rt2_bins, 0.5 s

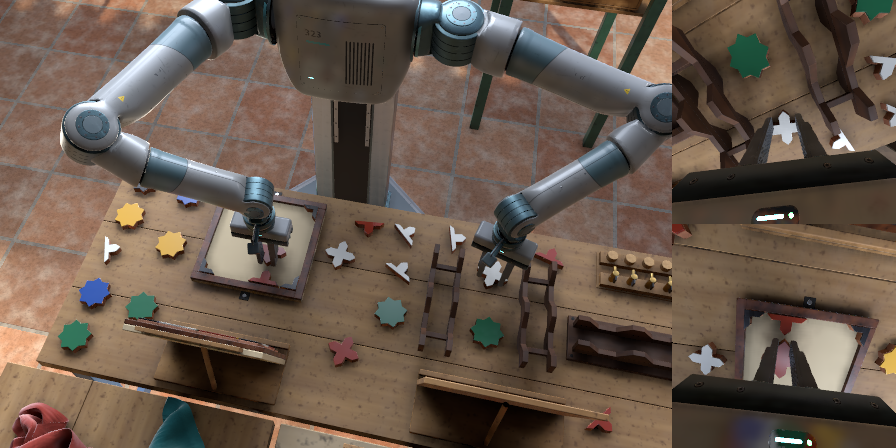R 451 -120 56, 0 0 -100, -4 -100 0, 21. L 403 408 52, 0 0 -100, -32 -95 0, 41. Base. Camera 1168 184 1429, -52 -10 -85, -17 98 -1

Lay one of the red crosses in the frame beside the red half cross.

0 128 128 108 129 127 126 234 128 128 128 128 128 128 173 128 128 128
